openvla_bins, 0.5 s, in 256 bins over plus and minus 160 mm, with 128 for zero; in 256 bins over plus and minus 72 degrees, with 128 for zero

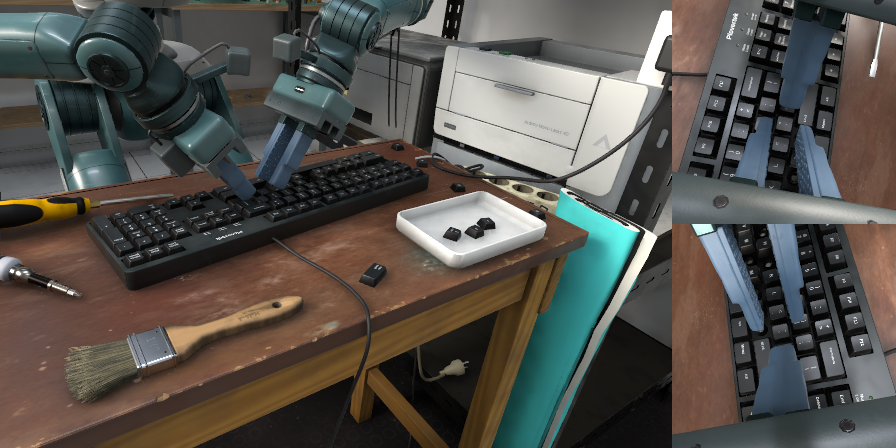R -115 -44 585, 39 55 73, 65 40 -65, 0. L -80 -64 606, -47 88 6, -64 -39 66, 22. Base. Camera 289, 7 -87 -49

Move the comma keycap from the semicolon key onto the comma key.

128 128 128 128 128 128 0 127 135 132 128 128 128 51 128 128 128
